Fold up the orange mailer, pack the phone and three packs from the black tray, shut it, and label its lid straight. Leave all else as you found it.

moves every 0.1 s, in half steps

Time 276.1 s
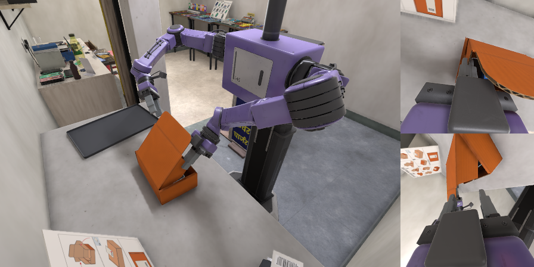C539 R458612428538557427522571567055e472562543 L487630370437565457440495580001e557545336

R499478494457500427500
R501476492455500427500e488544479
R508472481458500432500
R519464466464500440500
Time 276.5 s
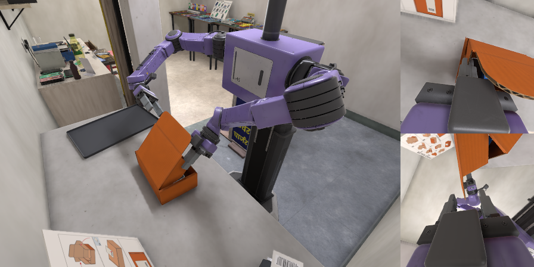C539 R458608427553519418551571549055e470568540 L487630370437565457440495580001e557545336

R531466453472500455500
R537478447
R535490447
R535498447
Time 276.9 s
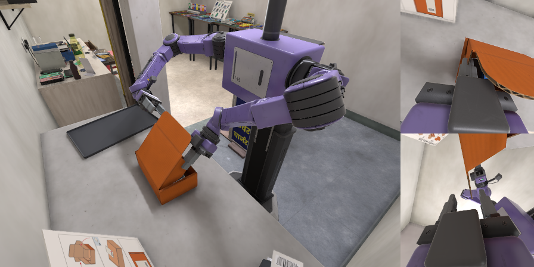C539 R462605419555503417561567543055e467572535 L487630370437565457440495580001e557545336

R528500457
hold
R507500489
hold
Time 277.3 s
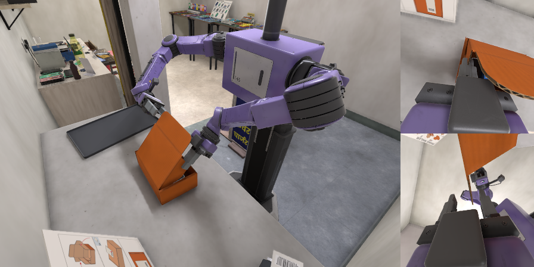C539 R466605414555503417561567542055e466572532 L487630370437565457440495580001e557545336

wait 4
R498502498
hold
hold
hold
R498500500500500500460
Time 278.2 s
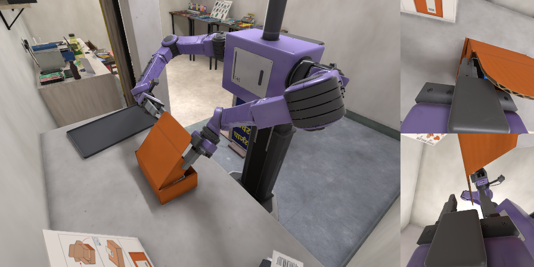C539 R466605414555503417561567542055e465572532 L487630370437565457440495580001e557545336

R498500500500500500460
R498500500500500500464
hold
hold
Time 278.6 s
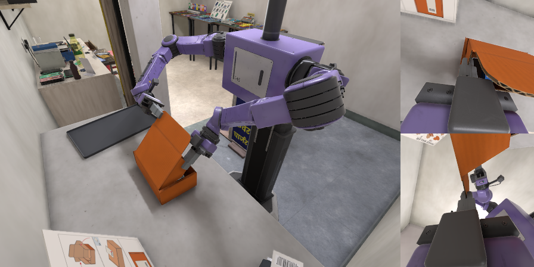C539 R466605414555503417561567543002e465572532 L487630370438565456439495579001e557545337

hold
L500506500502500498540
L500506500502500498540
L498502500502502500540
